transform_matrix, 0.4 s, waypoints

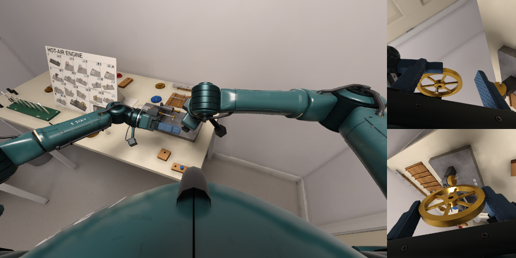R 478 -1 184, 57 12 -82, -72 55 -42, 99. L 452 64 146, -9 -95 -31, 70 16 -70, 81. Base. Head 0 50. Camera 106 0 561, 64 0 -77, 0 -100 0
right matrix: -0.397 -0.722 0.567 0.478 -0.828 0.548 0.119 -0.001 -0.397 -0.422 -0.815 0.184; gripper: 0.099
left matrix: -0.710 0.698 -0.094 0.452 0.284 0.161 -0.945 0.064 -0.644 -0.698 -0.312 0.146; gripper: 0.081
base: 0.000 0.000 0.000
head: 0.001 0.874

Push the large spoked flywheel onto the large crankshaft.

right matrix: -0.705 -0.529 0.472 0.533 -0.417 0.848 0.328 -0.002 -0.573 0.034 -0.819 0.205; gripper: 0.089
left matrix: -0.200 0.980 0.004 0.444 0.411 0.088 -0.907 0.068 -0.889 -0.180 -0.420 0.135; gripper: 0.046
